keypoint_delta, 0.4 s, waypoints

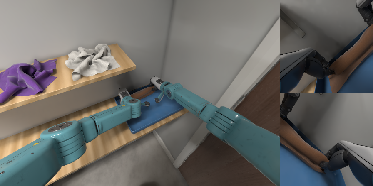R 81 583 581, -16 90 40, -43 -43 79, 0, tips 15 35 126, 22 51 126, 4 49 127. L -100 581 487, -21 90 38, 43 43 -79, 0, tips 16 -36 125, 22 -51 126, 4 -49 126. Base. Camera 612, 0 74 67, 100 0 0

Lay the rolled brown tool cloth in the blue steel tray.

R509510484487488525488484523t503531487i496481491m501489494 L508511483488486525489482523t503470487i497520490m501511494 B500500500
